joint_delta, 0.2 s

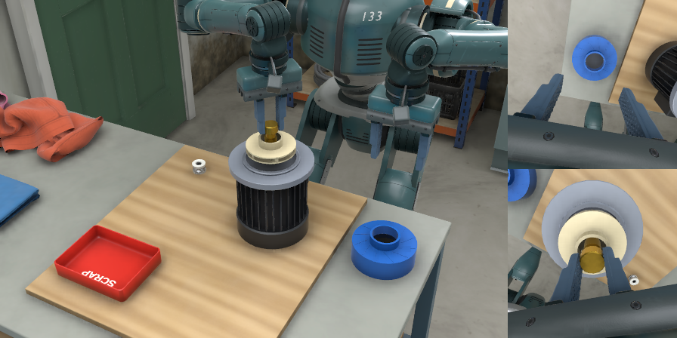R joints 106 6 -82 66 -79 105 -164, 497 3 269, 0 0 -100, 73 -68 0, 27. L joints 117 44 -99 84 -71 102 -140, 497 253 272, 0 -1 -100, 0 -100 1, 70. Torso joints 329. Base. Camera 1435 504 936, -70 -41 -59, -48 88 -3

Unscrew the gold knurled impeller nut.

R502497493494505500612511 B500500500
